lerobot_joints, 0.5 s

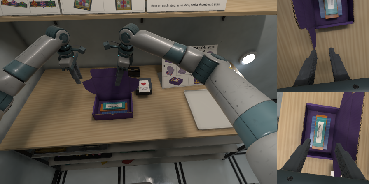R joints 75 11 -72 80 79 -86 -25, 664 70 1074, 1 30 -95, 100 -1 1, 61. L joints 66 34 -55 78 66 -104 -55, 707 296 1045, 0 -1 -100, -100 0 0, 30. Torso joints 854. Base. Camera 135 -5 1576, 65 -5 -76, -7 -100 0
{"right_j1.pos": 74.7, "right_j2.pos": 11.3, "right_j3.pos": -72.0, "right_j4.pos": 79.9, "right_j5.pos": 78.9, "right_j6.pos": -85.5, "right_j7.pos": -24.8, "right_grip.pos": 47, "left_j1.pos": 65.6, "left_j2.pos": 34.4, "left_j3.pos": -55.2, "left_j4.pos": 78.4, "left_j5.pos": 65.9, "left_j6.pos": -104.3, "left_j7.pos": -55.1, "left_grip.pos": 23, "t1.pos": 854.4, "forward.pos": 0.0, "left.pos": 0.0, "turn_left.pos": 0.0}

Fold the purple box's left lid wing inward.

{"right_j1.pos": 77.9, "right_j2.pos": 11.2, "right_j3.pos": -65.4, "right_j4.pos": 65.7, "right_j5.pos": 85.3, "right_j6.pos": -85.4, "right_j7.pos": -39.3, "right_grip.pos": 47, "left_j1.pos": 67.2, "left_j2.pos": 31.6, "left_j3.pos": -56.1, "left_j4.pos": 71.5, "left_j5.pos": 64.1, "left_j6.pos": -102.4, "left_j7.pos": -58.7, "left_grip.pos": 23, "t1.pos": 854.4, "forward.pos": 0.0, "left.pos": 0.0, "turn_left.pos": 0.0}
